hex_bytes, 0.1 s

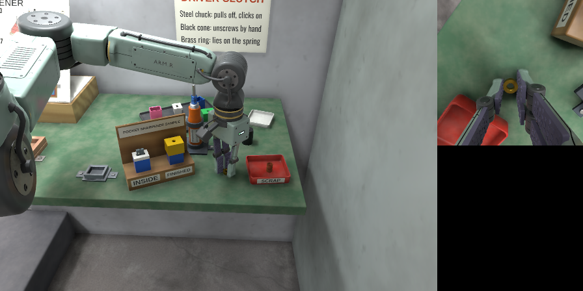R 27 512 635, 0 100 0, -66 0 75, 17. Base. Camera 1290, 1 58 82, 100 -1 0

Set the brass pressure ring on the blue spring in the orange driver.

8008007B3800800800E4C800800800
